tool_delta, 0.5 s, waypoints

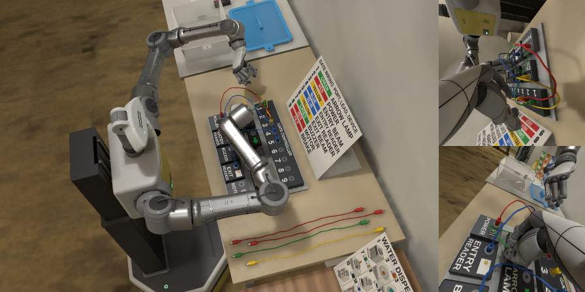R -123 1484 1089, -14 99 0, 0 0 100, 0, tips 17 42 134, 24 55 133, 6 54 130, -11 43 71. L -32 1427 1286, 63 68 -37, 53 -2 85, 14, tips 16 -29 123, 18 -73 124, 6 -47 80, -11 -44 72. Base. Camera 2399, -10 83 55, 99 13 0

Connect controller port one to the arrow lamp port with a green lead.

R503501464500500500500t501507498i499496498m500498499r500500499 L500499500t500501500i500501500m500500500r500500500 B500500500
